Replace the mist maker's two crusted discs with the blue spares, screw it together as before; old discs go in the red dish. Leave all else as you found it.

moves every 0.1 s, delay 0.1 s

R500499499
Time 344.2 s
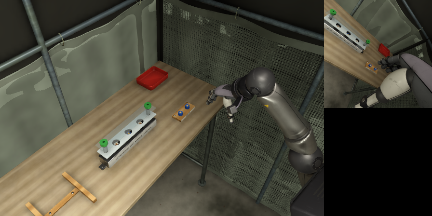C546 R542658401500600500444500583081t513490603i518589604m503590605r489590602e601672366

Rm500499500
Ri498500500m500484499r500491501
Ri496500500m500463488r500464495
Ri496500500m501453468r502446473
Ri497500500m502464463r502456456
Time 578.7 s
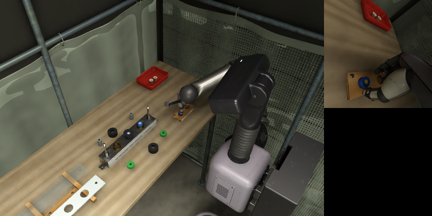C546 R520733479500600500495500600021t513516605i513563606m506536562r492534555e592669473

R500515499e496506504
R500509499e497505503
Re499504502
hold
hold
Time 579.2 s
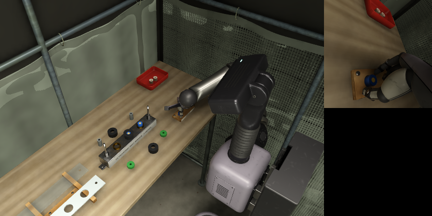C546 R520738479500600500495500600021t513516605i513563606m506536562r492534555e590670474

hold
Rt500509500i500490500
Rt500513500i501487500
Rt500506500i500495499
Rt500507499i501492498m500500499r500500499
Rt500510497i501489496m500500497r500500497
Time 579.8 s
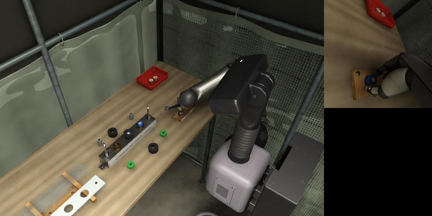C546 R520738479500600500495500600010t513523605i513555606m506536563r492534555e590671475

Rt501510497
R499496499t501511497i502489497m500500497
R499489499i502489497m500500497r500500498
R495478497500496500500r500500498
R488468494500489500500m500500497r500500498
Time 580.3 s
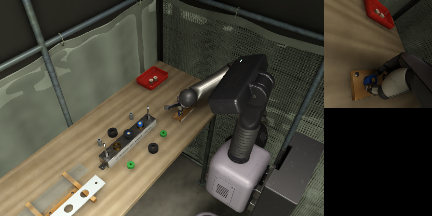C546 R519737479500600500495500600008t513524605i513553605m506537558r492534552e590670474

R475460490500479500500
R462456485501469500500m500500497r500500498
R451454481501463500500e488488494
R445454478500459500500
R445457478500460500500m500501498r500501498
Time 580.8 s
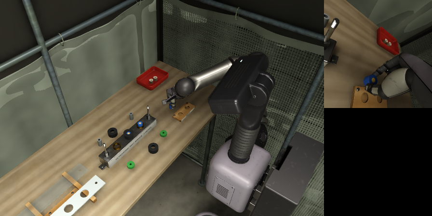C546 R506720474500600500460500592008t513524605i513553605m506537554r492534549e590665471

R448461480500462501500
R456467483500469501500
R465474486500479501500
R477483491500488500500r499501499
R488491494
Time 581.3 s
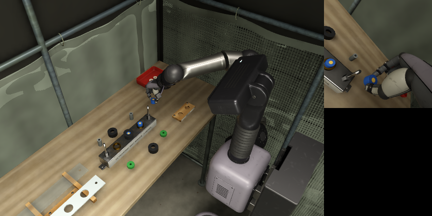C546 R488706467500600500425500566009t513524605i513553605m506538553r492535547e580662469

R495496497
hold
R500500499500500501500
R500500499
hold
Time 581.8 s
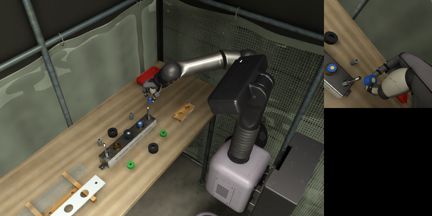C546 R486705467500600500423500563009t513524605i513553605m506538553r491536547e578661469

B500501500
B500507500
B501520500
B501534500
R496499495 B501546500
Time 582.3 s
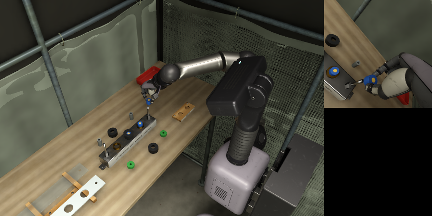C546 R483705463499600499423500563009t513524605i513553605m506538553r491536547e576661466

B501555500
B502561499
Rt502511497i501490497r500501500 B502562499
B502559500
B501554500
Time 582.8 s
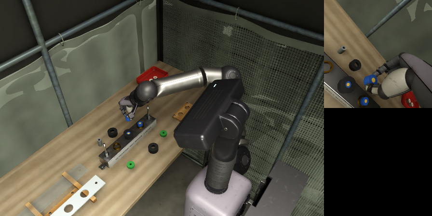C546 R462705439500600500423500563009t513524605i513553605m506538553r491536547e557661444

B501546500
B501534500
B501520500
hold
hold
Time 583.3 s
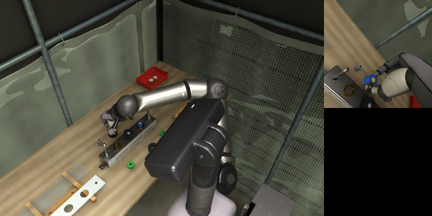C546 R449705424500600500423500564009t514524605i513553605m506538553r491537547e543661427

hold
hold
hold
hold
hold
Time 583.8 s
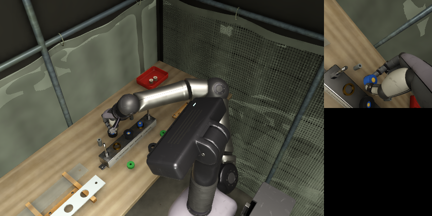C546 R450705425500600500423500564009t514524605i513553605m506538553r491537547e543661427

R501509500
R501519500
R502533501
R502540502
R502540502
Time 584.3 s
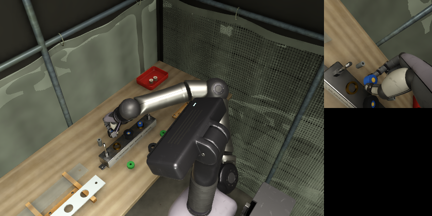C546 R451712426500600500423500564009t514524605i513553605m506538553r491537547e543662428

R502534501e497511508
R501524500t500511496
R501516500
R500509499
R500504499
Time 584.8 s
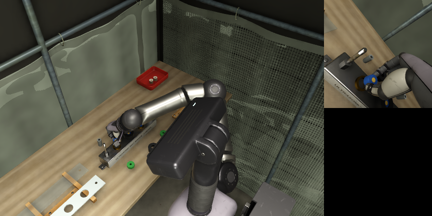C546 R451724427500600500423500564008t513525604i513553605m506538553r491537547e542666431

hold
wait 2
R500500499
R500502499
R500505499
R499506499
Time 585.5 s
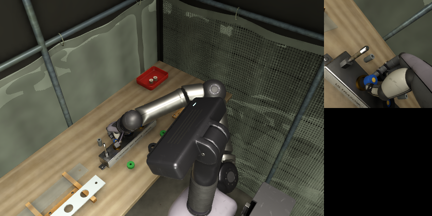C546 R451725427500600500423500564008t513525604i513553605m506538553r491537547e542666431

R499507499
R499506499
R500506499
R500506499
R500506499
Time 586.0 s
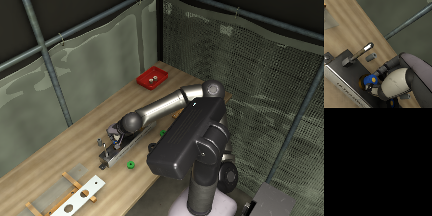C546 R451727427500600500423500564008t513525604i513553605m506538553r491537547e541666431

R500506499
R500505499
hold
hold
R500499499
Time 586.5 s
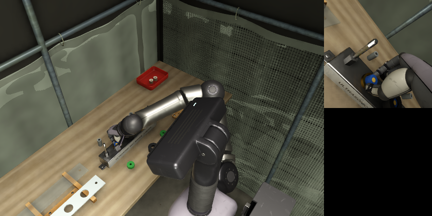C546 R451729427499600500423499564008t513525604i513553605m506538553r491537547e541667432

hold
hold
hold
hold
hold
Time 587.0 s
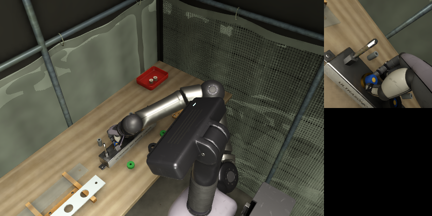C546 R452729427500600500423500564008t513525604i513553605m506538553r491537547e541667432

Rt500506499i501494499
Rt500501500i500499500
Rt500499500i500501500
R499500499t500497500i500502500
Rt500496500i500503500
Rt500493500i500508500m500500502r500499502
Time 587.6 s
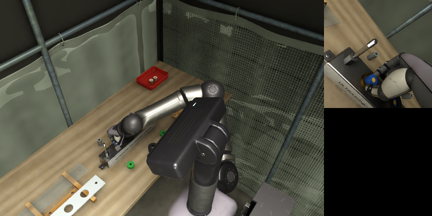C546 R452729427500600500423500564011t513523604i513555606m506538553r491537547e541667432

Rt500485500i500515499m500500505r500499504
Ri500514499m500498506r500499504
Rm500499506r500499505
Ri500504500m499500505r501499504
Rr501499504
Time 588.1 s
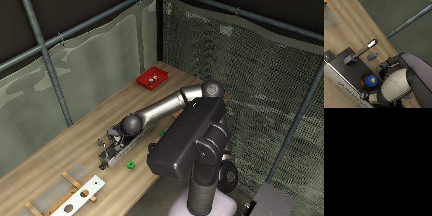C546 R451729427500600500423500564033t513508604i513571605m506536559r491535551e541667432

hold
Rm500500501
hold
R500495499500499499500
R501486499
R508479500500494500500
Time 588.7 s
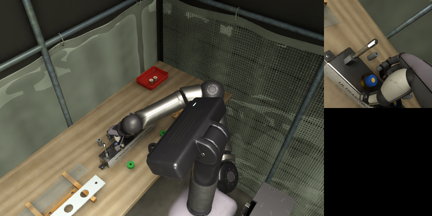C546 R451729427500600500423500563036t513507604i512572605m505537562r492534555e541667432

R523479501500484500500
R541487503500472500500
R557497505500461500500
R566507506500455500500
R568514506500452500500
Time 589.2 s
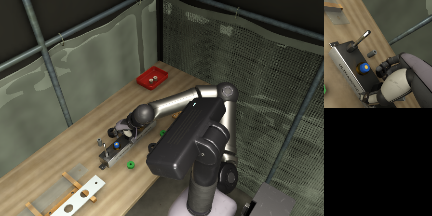C546 R462723428501600500409501541036t513507604i513572605m505537562r492534555e558673434

R561518504500455500500
R548520503500462501500
R533520501500472500500
R519517501500483500500
R510513500
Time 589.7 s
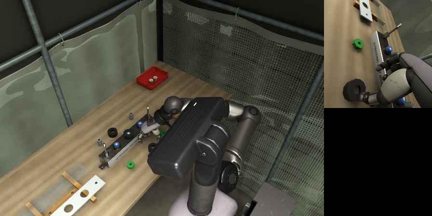C546 R486730430499600500401499485036t513507604i513572605m505537562r492534555e581701432

R504508500
R501504500501499499500
hold
hold
R500499499500500500500
